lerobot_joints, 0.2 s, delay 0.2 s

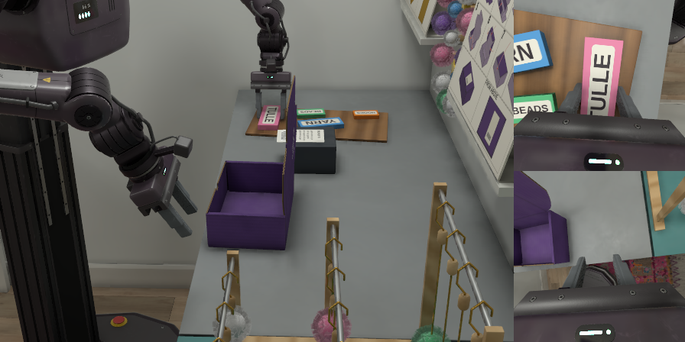R joints 47 73 -66 117 -50 -11 106, 443 -204 160, 32 37 -87, 33 -91 -26, 45. L joints 80 98 -129 80 -40 23 6, 218 594 23, 9 -24 -97, -94 -34 0, 54. Torso joints 797. Base. Camera 1031 -1080 767, -41 80 -44, 89 45 -2
{"right_j1.pos": 46.6, "right_j2.pos": 73.2, "right_j3.pos": -65.5, "right_j4.pos": 117.1, "right_j5.pos": -50.1, "right_j6.pos": -10.8, "right_j7.pos": 105.6, "right_grip.pos": 40, "left_j1.pos": 79.7, "left_j2.pos": 98.2, "left_j3.pos": -129.5, "left_j4.pos": 80.1, "left_j5.pos": -39.5, "left_j6.pos": 23.2, "left_j7.pos": 5.6, "left_grip.pos": 49, "t1.pos": 796.8, "forward.pos": 0.0, "left.pos": 0.0, "turn_left.pos": 0.0}

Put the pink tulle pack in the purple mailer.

{"right_j1.pos": 46.6, "right_j2.pos": 73.2, "right_j3.pos": -65.5, "right_j4.pos": 117.1, "right_j5.pos": -50.1, "right_j6.pos": -10.9, "right_j7.pos": 105.6, "right_grip.pos": 40, "left_j1.pos": 79.6, "left_j2.pos": 98.3, "left_j3.pos": -129.1, "left_j4.pos": 80.5, "left_j5.pos": -39.9, "left_j6.pos": 23.0, "left_j7.pos": 5.6, "left_grip.pos": 46, "t1.pos": 796.9, "forward.pos": 0.0, "left.pos": 0.0, "turn_left.pos": 0.0}
